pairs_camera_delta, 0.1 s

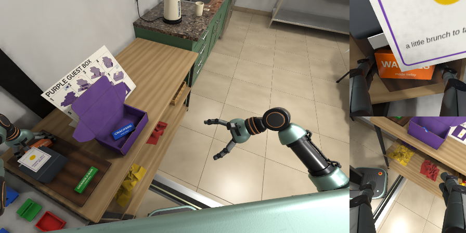R 155 91 610, -69 36 62, -13 -91 39, 126, tips 0 -74 145, 12 73 147, -12 73 147. L -679 149 737, -10 50 86, -68 59 -43, 126, tips 0 73 145, 12 -72 146, -12 -72 146. Base. Head -7 54. Camera 1532, 2 -57 -82

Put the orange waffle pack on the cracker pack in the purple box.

R: position x=+0 y=+0 z=+0 rotation rx=+0.0 ry=+0.0 rz=+0.0 thumb thumb_x=+0 thumb_y=+0 thumb_z=+0 index index_x=+0 index_y=+1 index_z=+0 middle middle_x=+0 middle_y=+0 middle_z=+0 | L: position x=+1 y=-1 z=+0 rotation rx=+0.0 ry=+0.1 rz=+0.0 grip=-7 thumb thumb_x=+0 thumb_y=-4 thumb_z=+0 index index_x=+0 index_y=+6 index_z=+0 middle middle_x=+0 middle_y=+5 middle_z=+0 | base forward=+0 left=+0 turn_left=+0.0
